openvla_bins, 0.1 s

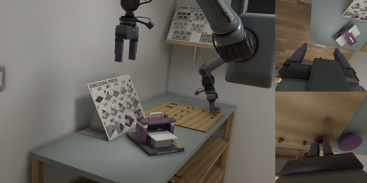R 509 127 2173, 18 96 20, 7 -22 97, 16. L -46 -131 1240, -8 97 23, 47 -17 87, 94. Base. Camera 1459, 8 -97 -23

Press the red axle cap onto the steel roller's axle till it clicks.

124 125 119 126 125 133 0 128 128 128 128 128 128 255 128 128 128
